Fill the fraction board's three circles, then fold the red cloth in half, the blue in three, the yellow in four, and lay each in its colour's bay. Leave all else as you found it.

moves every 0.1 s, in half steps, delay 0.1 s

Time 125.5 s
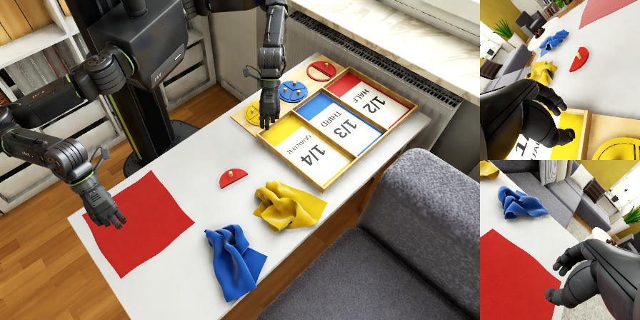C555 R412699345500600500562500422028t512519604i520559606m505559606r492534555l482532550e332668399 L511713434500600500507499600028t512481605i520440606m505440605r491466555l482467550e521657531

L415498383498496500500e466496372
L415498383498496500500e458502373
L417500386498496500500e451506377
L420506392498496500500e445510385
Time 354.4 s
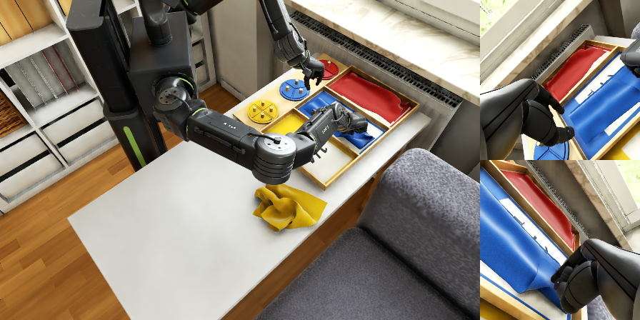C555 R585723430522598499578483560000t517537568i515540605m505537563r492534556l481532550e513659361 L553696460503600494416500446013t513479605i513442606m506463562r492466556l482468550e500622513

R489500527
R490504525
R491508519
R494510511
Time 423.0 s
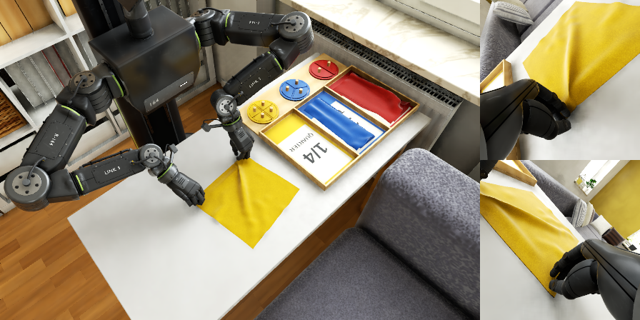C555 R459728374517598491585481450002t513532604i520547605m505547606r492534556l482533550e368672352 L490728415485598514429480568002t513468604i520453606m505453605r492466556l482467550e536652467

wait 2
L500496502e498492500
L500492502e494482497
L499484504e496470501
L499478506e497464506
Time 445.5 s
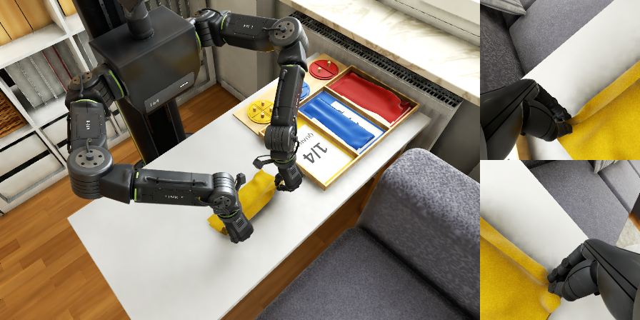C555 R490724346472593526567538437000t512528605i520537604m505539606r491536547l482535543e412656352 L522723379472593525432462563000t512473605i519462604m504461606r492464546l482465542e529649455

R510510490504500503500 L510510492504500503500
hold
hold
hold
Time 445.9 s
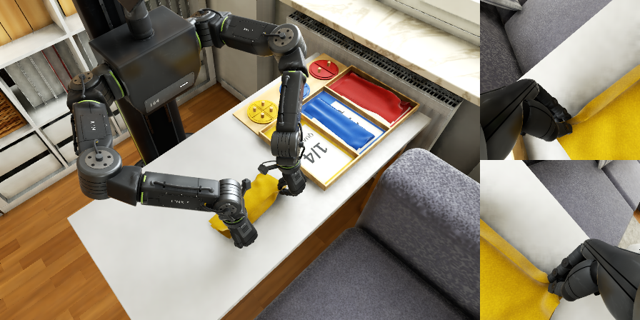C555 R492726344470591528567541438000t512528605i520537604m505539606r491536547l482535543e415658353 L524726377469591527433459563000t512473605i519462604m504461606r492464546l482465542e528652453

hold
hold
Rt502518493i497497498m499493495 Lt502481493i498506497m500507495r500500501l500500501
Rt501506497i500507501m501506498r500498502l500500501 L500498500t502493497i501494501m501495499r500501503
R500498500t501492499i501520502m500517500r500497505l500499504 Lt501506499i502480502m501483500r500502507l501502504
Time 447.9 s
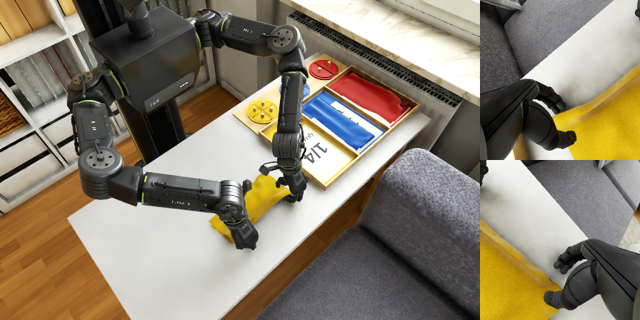C555 R492725343470591528567541438036t512515604i520563605m505563605r492534556l482533550e416658354 L525725377470591527433459563035t513485604i520437605m505437605r492466555l482467550e528652453

R500496498 L502498500
L502498500
L502498498
R502498500
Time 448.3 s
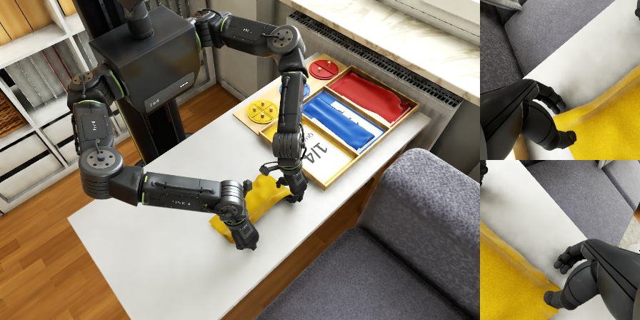C555 R493725343470591528567541438036t512515604i520563605m505563605r492534556l482533550e416658354 L525725377470591527433459563035t513485604i520437605m505437605r492466555l482467550e527652452

L500496500
hold
L500498502
hold
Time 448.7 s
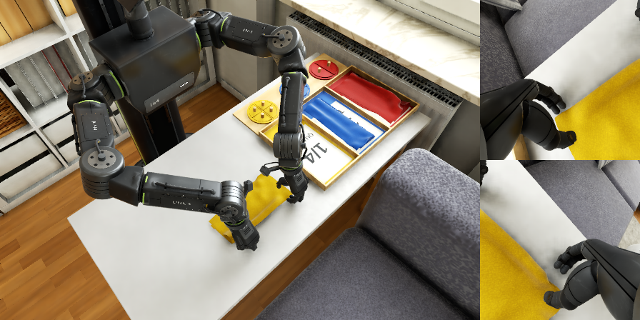C555 R493725343470591528567541438036t512515604i520563605m505563605r492534556l482533550e417658354 L525725376469591527433459563035t513485604i520437605m505437605r492466555l482467550e527652452

hold
R500498500 L500498500
R502496498 L502498498
R505496495 L507496495
R510494490 L510496492
R513494486 L514494488
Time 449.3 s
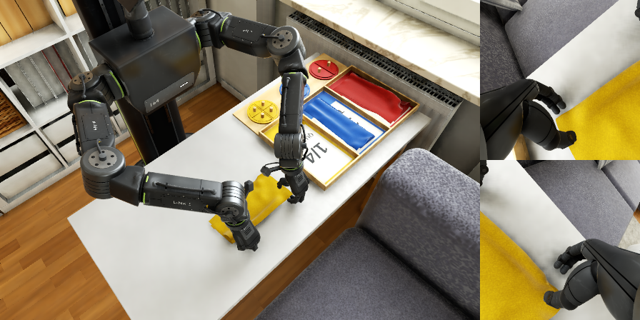C555 R493725342470591528567541438036t512515604i520563605m505563605r492534556l482533550e417658354 L526725376470591527434459563035t513485604i520437605m505437605r492466555l482467550e527653452

R515494486 L515494486
R515492484498500500500 L515492484498500500500
R515490486 L515490484
R515484486495500495500 L515484486495500495500
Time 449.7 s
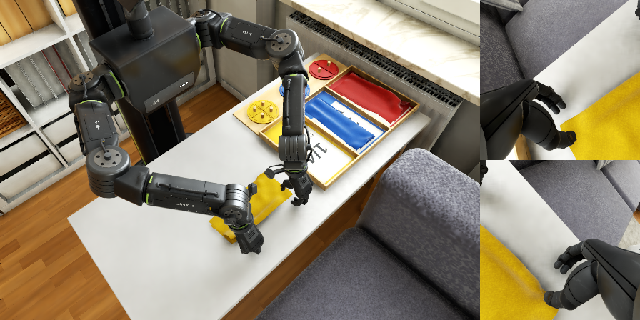C555 R496724340470591528567541438036t512515604i520563605m505563605r492534556l482533550e419659355 L528724373469591527434459563035t513485604i520437605m505437605r492466555l482467550e526654450

R515478486493500493500 L515478486493500493500
R512472488490500490500 L512472488492502488500
R510468490488498488500 L510468492490504488500
R501464496488490486500e477474494 L506464501488510488500
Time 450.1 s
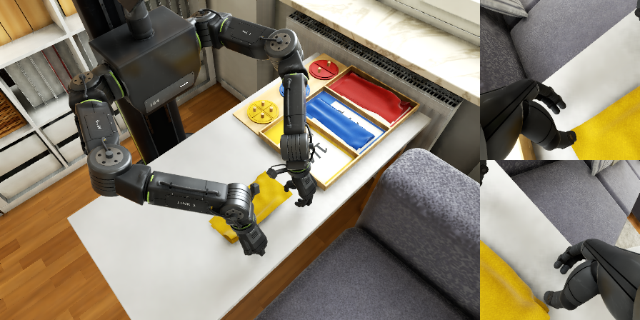C555 R498721337473593525568536436036t512515604i520563605m505563605r492534556l482533550e421658355 L531721371473593524432464564035t513485604i520437605m505437605r492466555l482467550e526653450

R490460500488482486500e466474488 L500462510488518488500e512466526
R478458508490474486500 L494458521486526489500
R469454515490466486500 L486454530486534489500
R462452518492462486500 L483452538486538489500
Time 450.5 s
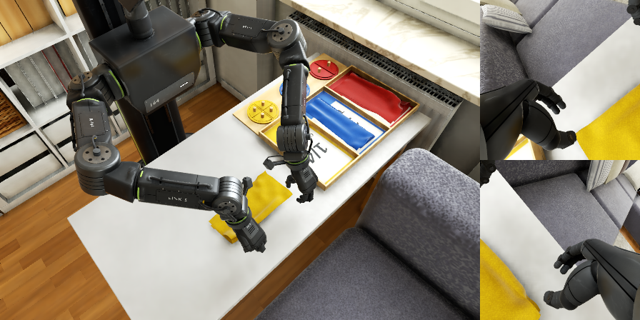C555 R497716337478596517576527441036t512515604i520563605m505563605r492534556l482533550e416654354 L531715372481596520437473572035t513485604i520437605m505437605r492466555l482467550e527648453

R460452519492460486500 L482452542486540489500
R460454519492460486500 L482454542487540492500
R462456518492462486500 L485456538487538492500
R469464515494468489500 L488464532491532494500
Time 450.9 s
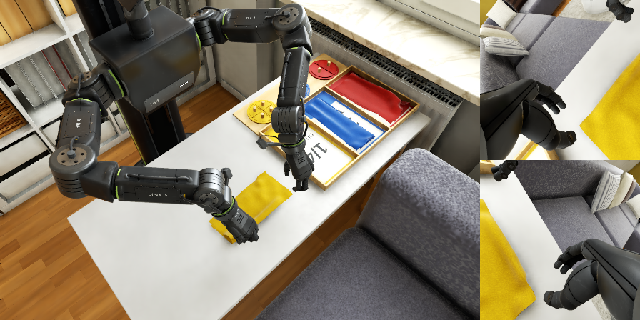C555 R492709339482598509587520455036t512515604i520563605m505563605r492534556l482533550e405652351 L529709377489598516450481584035t513485604i520437605m505437605r492466555l482467550e532643463

R476474510497476493500 L490472525493524495500
R484484507499486496500
L497492508498508500500
hold
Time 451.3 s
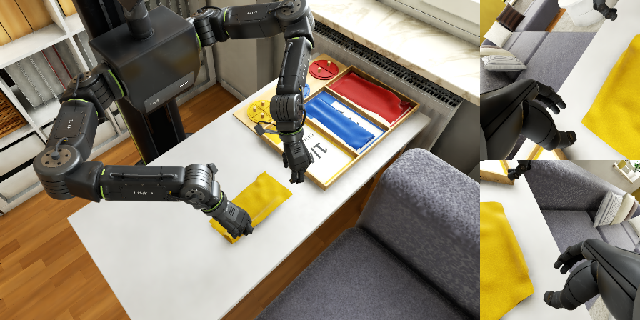C555 R488705340486599504594514468036t512515604i520563605m505563605r492534556l482533550e398651350 L528705381495599513462486592035t513485604i520437605m505437605r492466555l482467550e534641470

hold
L500498502
hold
R500498502500498500500t500497500i500503500m500503500 Lt500503500i500497500m500497500
R500500502500496500500t500491500i500509500m500509500 L498500502500504500500t500509500i500491500m500491500
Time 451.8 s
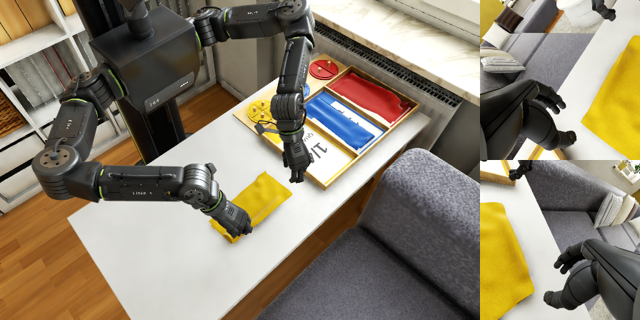C555 R488705341487599504594514469036t512515604i520563605m505563605r492534556l482533550e397651350 L528704381494599512464486592035t513485604i520437605m505437605r492466555l482467550e534641470

R501502504500492498500t500491500m500509500 L496502499498510500500t500509500i500491500m500491500
R501504506501484496500 L493506495496522499500
R503508509501476496500 L489508492496532501500e503514496
R504510511501470494500 L488512490494540501500e505522497
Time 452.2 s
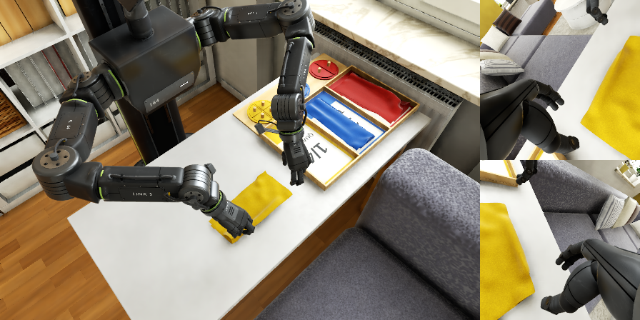C555 R488705341487599504595514471052t512507605i520572605m505572605r492534556l482533550e397652350 L528705381495599512466487593051t513493604i520429605m505429605r492466555l482467550e535642470

R506512513501466494500e502516498 L486512487494544501500
R506514513501464494500e502518498 L486514487494546501500
R504514513501464494500e502518498 L484512487494548501500
R504514513501464492500 L484514487493548503500
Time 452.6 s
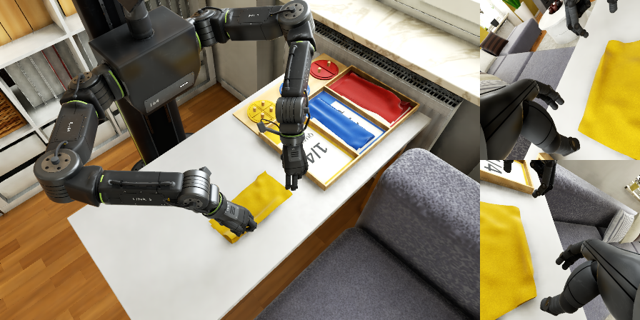C555 R489706342489599503598511486054t512506604i520572605m505573605r492534556l482533550e397654349 L526706379497599511486489598054t513494604i520427605m505427605r492466555l482467550e535645470

R504512511501464492500 L484514487491548503500
R506514513501464492500 L484514487491548503500
R506514513501462492500 L486514487492548501500
R506514513501462492500 L486514487494548501500
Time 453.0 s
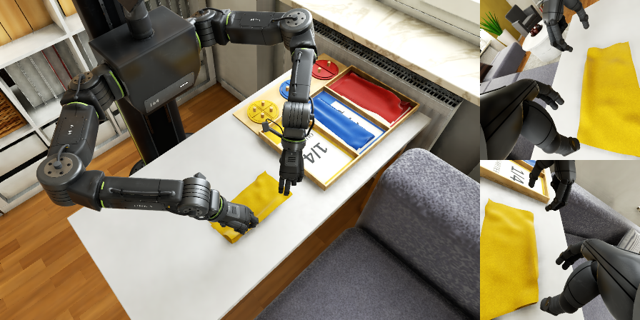C555 R490709344492600501600508505054t512506604i520572605m505573605r492534556l482533550e397658349 L524709376498600508511492599054t513494604i520427605m505427605r492466555l482467550e536651469

R506514513501464492500 L484514487494548501500
R506514513501464494500 L484514487493548503500
R506514513501464494500 L484514487491548503500
R506514513499464494500 L486514487491548503500
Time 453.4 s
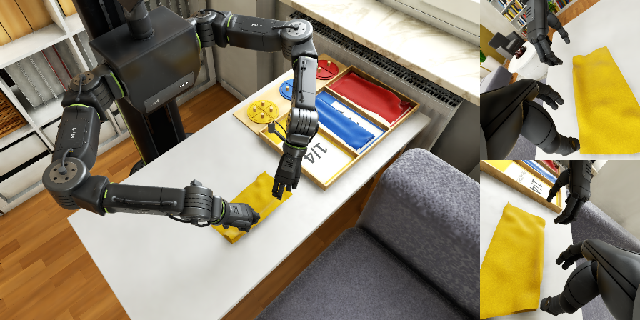C555 R491711346496600501596503527054t512506604i520572605m505573605r492534556l482533550e398662349 L521711374499600505539496592054t513494604i520427605m505427605r492466555l482467550e536658466

R506514513499464492500 L486514487492548501500
R504514513501466494500 L486516487494546501500e482528466
R502516511501468494500 L486518489494540501500e482526466
R503522509501476496500 L489522492496530501500
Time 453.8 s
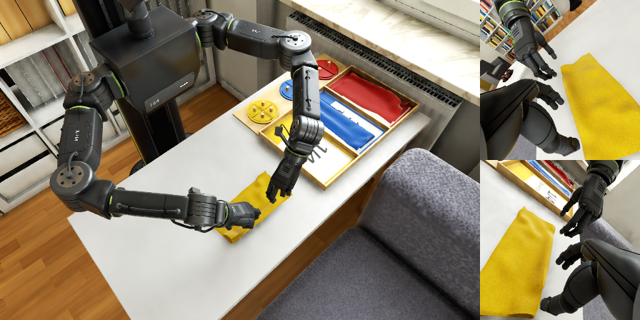C555 R492714347500600500589500545054t512506604i520572605m505573605r492534556l482533550e400666349 L519714371499600501561500579054t513494604i520427605m505427605r492466555l482467550e534664462

R503528507501484496500 L492528497496520499500
R501532504 L496532499498512500500
R499534504 L498534502
R497532504 L498532502
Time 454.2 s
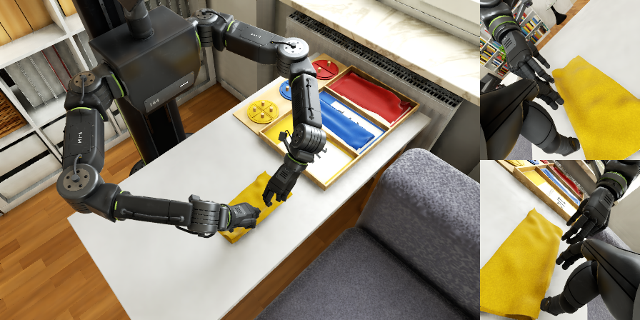C555 R493718348501600501584498554054t512506604i520572605m505573605r492534556l482533550e402669350 L518718370499600499571501570054t513494604i520427605m505427605r492466555l482467550e532667459

R498530502e508512501 L498530502
R500526502e508506501 L500526502
R500524502 L500524502
R500520502 L500522502
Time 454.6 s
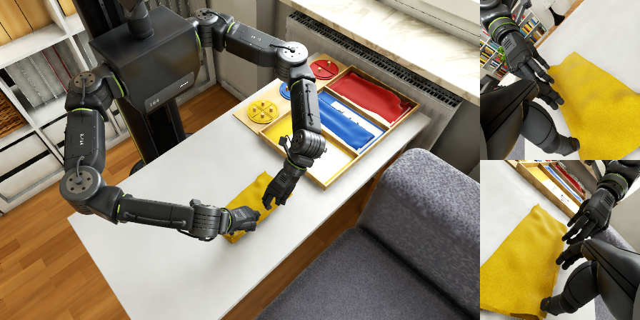C555 R493722348502600501584498555054t512506604i520572605m505573605r492534556l482533550e402671350 L518722370499600499572502569054t513494604i520427605m505427605r492466555l482467550e532670458

R500520502 L500520502
R500516502 L498516502
R500512502 L498510502
L498506502
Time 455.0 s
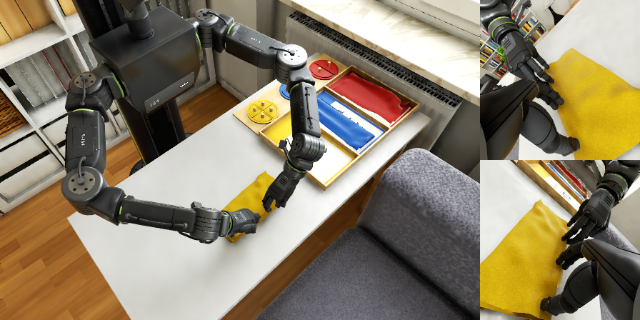C555 R493726348502600501584498554054t512506604i520572605m505573605r492534556l482533550e403672350 L518726370499600499572502569054t513494604i520427605m505427605r492466555l482467550e532672458

hold
hold
hold
hold
R498502502 L500500502
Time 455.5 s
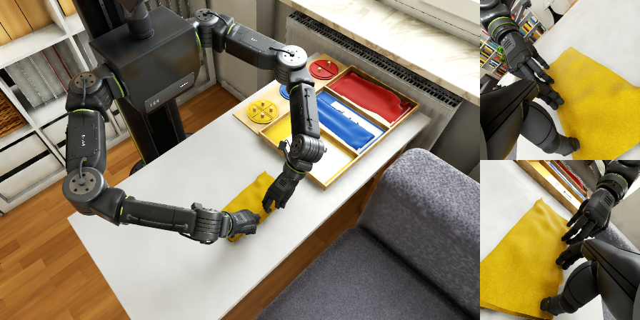C555 R493727348502600501584498554054t512506604i520572605m505573605r492534556l482533550e403672350 L518727370499600499572502569054t513494604i520427605m505427605r492466555l482467550e532673458

R498504502 L500504502
R498506502 L500506502
R500506502 L500506502
R500506502 L500506502
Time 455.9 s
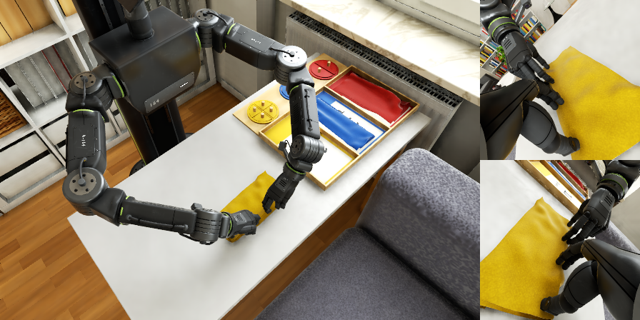C555 R493728348502600501584498554054t512506604i520572605m505573605r492534556l482533550e403673350 L518728370499600499572502569054t513494604i520427605m505427605r492466555l482467550e531673458

R500506502 L500506502
R500506502
R500508502
R500506502
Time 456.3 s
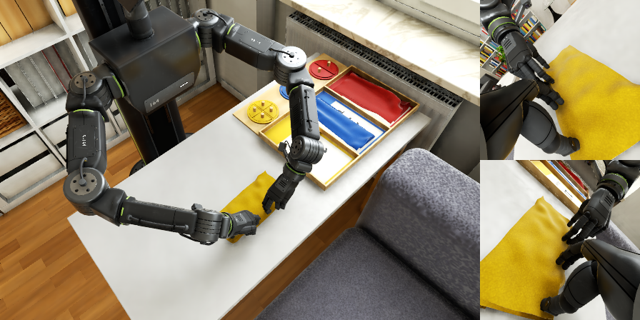C555 R493728348502600501584498554054t512506604i520572605m505573605r492534556l482533550e403673350 L518728370499600499572502569054t512494604i520427605m505427605r492466555l482467550e531674458

Rt501500500 L500504502
hold
Rt501501500
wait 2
R498500500t501501501 L500500502t501500501
R498496500 L500496502
R498488500 L500488502
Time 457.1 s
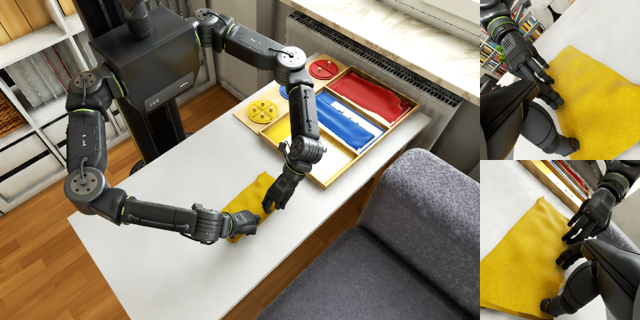C555 R493729348501600501584499555055t512505604i520572605m505573605r492534556l482533550e403673350 L518729370499600499572501569054t512494604i520427605m505427605r492466555l482467550e531674457

R498480502t501501500 L500480502
R497470504 L500470502
R497466508500498500500 L498466502
R491468515498494500500t499499500 L498468500502500502500t500500499
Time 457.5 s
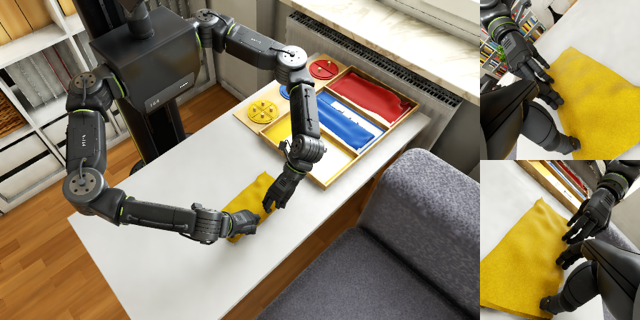C555 R493726348501600501584498554054t513506605i520572605m505573605r492534556l482533550e403672350 L518726370499600499572501569054t513494605i520427605m505427605r492466555l482467550e532673458

R486474522498492498500 L497474495
R478480533496488497500 L497482493503500505500
R473486540497484495500 L495486491503500505500
R467490547495482495500 L498490489503500505500
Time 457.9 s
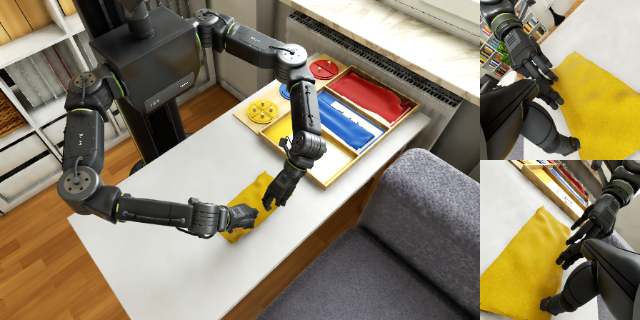C555 R491722351502600500582498557054t512506605i520572605m505573605r492534556l482533550e400671350 L518722369498600500572502569054t513494604i520427605m505427605r492466555l482467550e531671457

R467492549495480495500e468492496 L496492489505500505500
R470494552495482495500 L494494487
R477494549496484497500 L492494486503500505500
R492496545498488498500 L486496485
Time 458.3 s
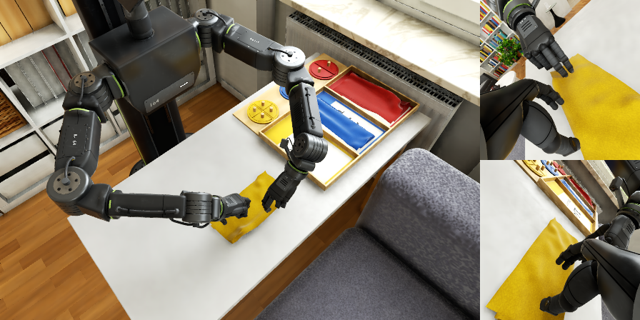C555 R487721358505600497576498565054t512506605i520572605m505573605r492534556l482533550e395669349 L517721367495600502572502570054t513494604i520427605m505427605r492466555l482467550e529671454

R505496540498492500500 L480496484502500502500
R520498536 L475498483
R527498533 L471498481
R531498532500498500500 L471498481
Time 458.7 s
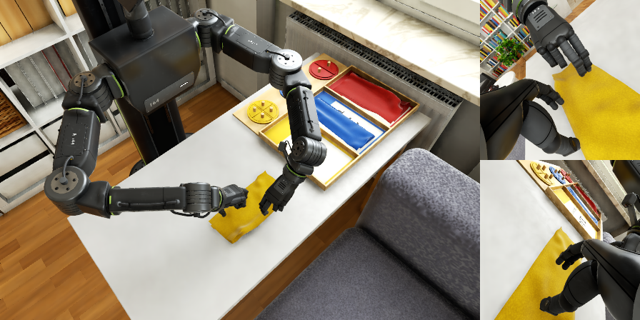C555 R487721364506600496572498569054t512506605i520572605m505573605r492534556l482533550e395669349 L515721365493600504572502569054t513494604i520427605m505427605r492466555l482467550e527671451

R533498532 L471498481
R533498530 L471498483
R531498530 L470498485
R524498525 L476498488
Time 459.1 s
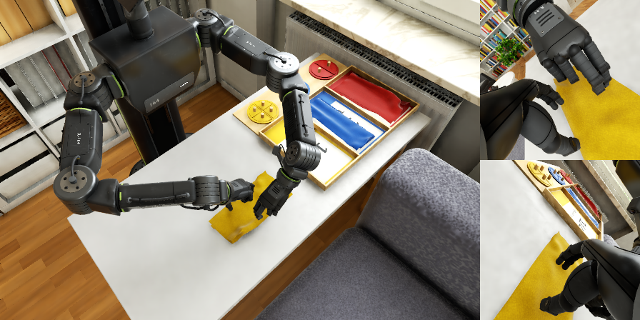C555 R491721368506600496572498570054t512506605i520572605m505573605r492534556l482533550e400669349 L511721362493600504572502570054t513494604i520427605m505427605r492466555l482467550e524671448

R517498517 L483498491
R510500512
L494500499
hold
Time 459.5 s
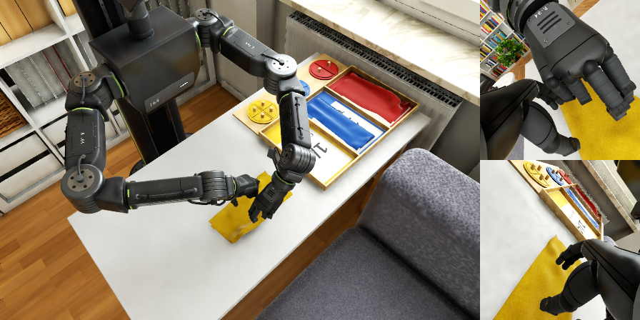C555 R495720371506600496572498570054t512506605i520572605m505573605r492534556l482533550e404669350 L507721359493600504572502569054t513494604i520427605m505427605r492466555l482467550e523671446

hold
R500498502
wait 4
L499498504
hold
hold
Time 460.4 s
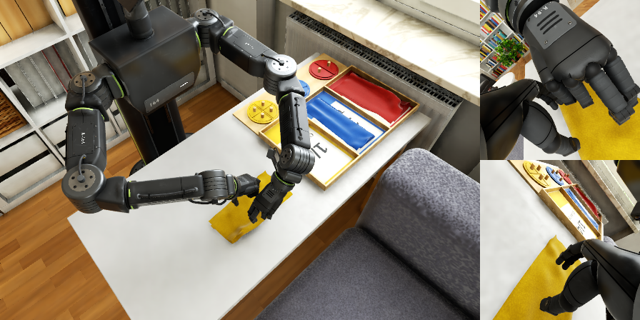C555 R495721372506600496572498570054t512506605i520572605m505573605r492534556l482533550e404669350 L507721359493600504572502569054t513494604i520427605m505427605r492466555l482467550e523672446

hold
R500500502 L500500502
R500504502 L500502502
R500508502e504500501 L500506502e495498493
R500512502e506500501 L499510504
R500516502 L499514504
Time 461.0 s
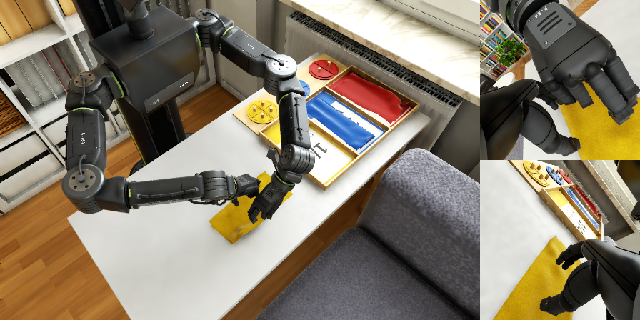C555 R495721372506600496572498570054t512506605i520572605m505573605r492534556l482533550e404670350 L507721359493600504572502569054t513494604i520427605m505427605r492466555l482467550e523672446

R500518502 L499518504
R500520502 L497520504
R500520502 L498520502
R500520502 L498518502
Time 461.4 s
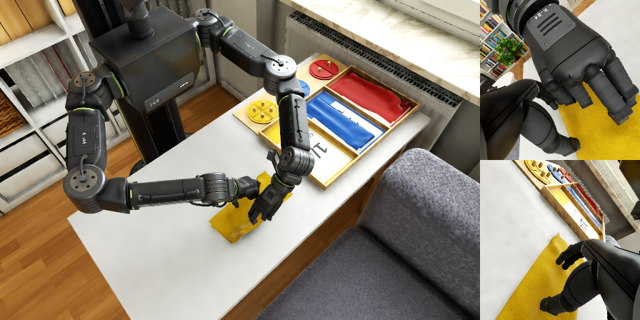C555 R495724372506600496572498570054t512506605i520572605m505573605r492534556l482533550e405670350 L507724360493600504572502569054t513494604i520427605m505427605r492466555l482467550e523672446

R500518502 L500516502
R502514502 L499514504
hold
R500504502
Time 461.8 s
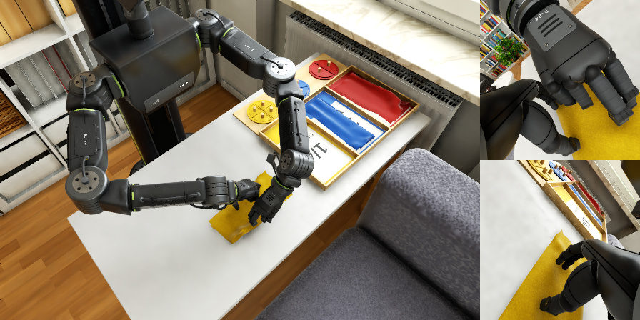C555 R495727371506600496572498570054t512506605i520572605m505573605r492534556l482533550e405672350 L507727360493600504572502570054t513494604i520427605m505427605r492466555l482467550e522674445

hold
L498500502
hold
hold
hold
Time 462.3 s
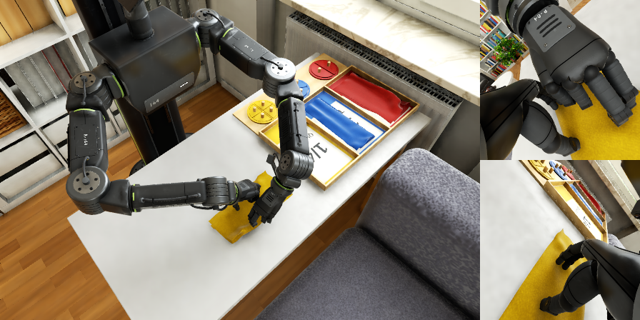C555 R495728371506600496572498570054t512506605i520572605m505573605r492534556l482533550e405672351 L507728360493600504572502570054t513494604i520427605m505427605r492466555l482467550e522674446

hold
R500500502
R500502502 L499500504
R500504502 L499502504
R500504502 L499504504
R500506502 L500506502
R500506502 L500506502
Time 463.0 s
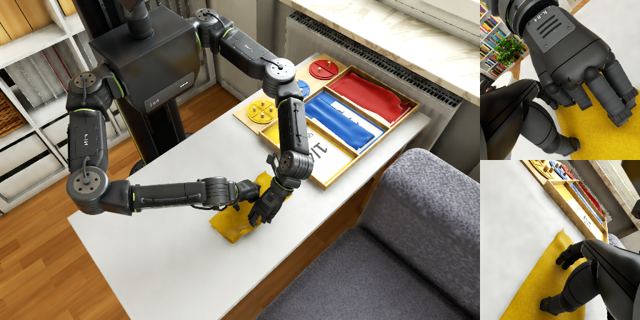C555 R495728371506600496572498570054t512506605i520572605m505573605r492534556l482533550e405672351 L507728360493600504572502569054t513494604i520427605m505427605r492466555l482467550e522675446

R500508502 L498506502
L498506502
R500506500
R500504500i500501501 L500504502
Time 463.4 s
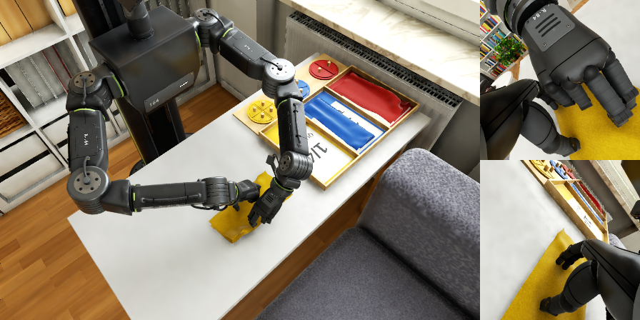C555 R495728372506600496572498570055t512505605i520572605m505573605r492534556l482533550e405673351 L507729360494600504572502569055t513495604i520427605m505427605r492466555l482467550e522675445

Rt501501500 Lt500499501
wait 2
Ri500502500
Rt500501499
Lt499499500
hold
Rt500504500i500501499m500498500 Li500503500m500502500
Rt500507501i500497500m500495501 Lt500496500i500506500m500505500
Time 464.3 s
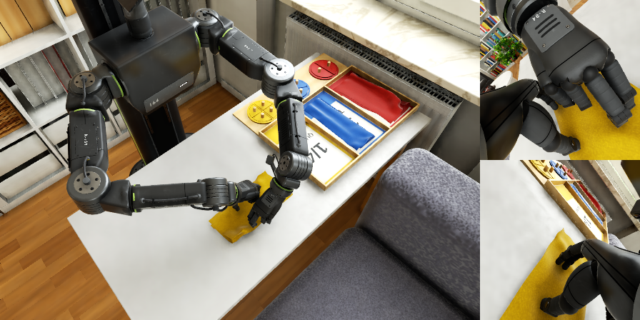C555 R495728371506600497572498570055t513506604i520573606m505573605r492534556l482533550e405673351 L507728360494600504572502570054t513495605i520427605m505427605r492466555l482467550e522675445

Rt500507501i500496500
Ri500495500m500495500 L500502502i500505500m500505500
Rt500505500m500495500 Lt500496500i500505500m500505500
Ri500495500m500495500 Lt500496500i500505500m500505500
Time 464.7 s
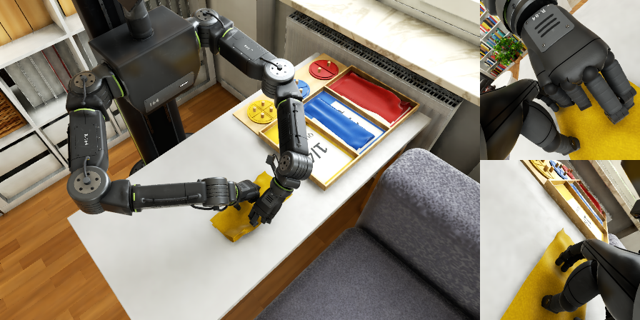C555 R496728371506600496572498570047t512510605i520570605m505568606r492534556l482533550e405673351 L507728360494600504572502570048t513494605i520434605m505432605r492466555l482467550e522675445

Ri500495500m500495500 L500504502t500496500i500505500m500505500
Rt501505500i500495500m500495500 Lt500495500i500505500m500505500
Ri500495500m500495500 Li500504500m500505500
Rt501505500i500495500m500495500 Lt500495500i500504500m500505500
